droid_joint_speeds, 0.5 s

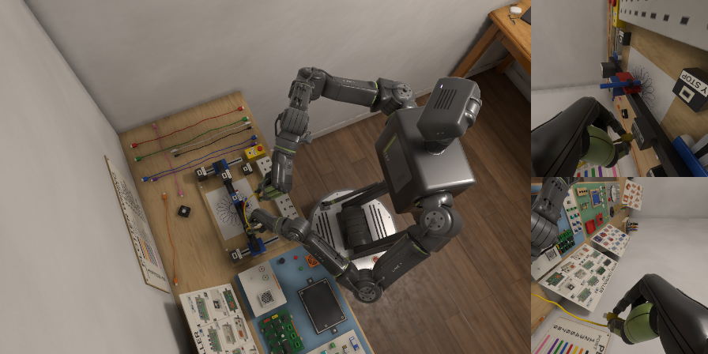R joints 101 14 -62 78 87 -63 -55, 568 80 462, 74 20 -64, -25 97 0, 2, tips 16 34 125, 16 56 127, 7 45 65, -10 42 58, -22 41 53. L joints 44 27 -49 98 30 -52 -39, 607 77 108, 73 19 -66, -25 97 0, 1, tips 16 -35 124, 17 -56 126, 6 -45 63, -10 -43 56, -22 -41 51. Torso joints 465. Base. Camera 645 416 1424, -9 -37 -92, -98 17 3

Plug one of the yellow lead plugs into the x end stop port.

[0.00, 0.00, 0.00, -0.01, 0.00, 0.00, 0.00, 1.00, 0.000, 0.000, 0.000, 0.000, 0.000, 0.000, 0.000, 0.000, 0.000, 0.000, 0.000, 0.000, 0.000, 0.000, 0.000, -0.06, -0.01, 0.02, 0.00, -0.08, 0.05, 0.06, 1.00, 0.000, 0.000, 0.000, 0.000, 0.000, 0.000, 0.000, 0.000, 0.000, 0.000, 0.000, 0.000, 0.000, 0.000, 0.000, 0.000, 0.000, 0.000, 0.000]
